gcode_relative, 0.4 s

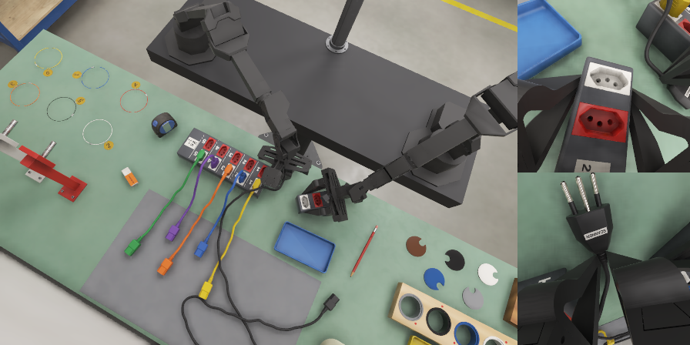R 385 61 15, 18 23 -96, -7 97 23, 8. L 428 155 24, 44 -57 -70, -80 -60 -1, 49. Camera 692 78 856, -32 -11 -94, -47 88 6

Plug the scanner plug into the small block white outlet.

T1 G91 G1 X-1.3 Y-2.1 Z-0.2 A-0.5 B0.3 C0.0 S4.3
T2 G91 G1 X-1.9 Y1.5 Z0.8 A0.3 B1.6 C0.8 S44.8
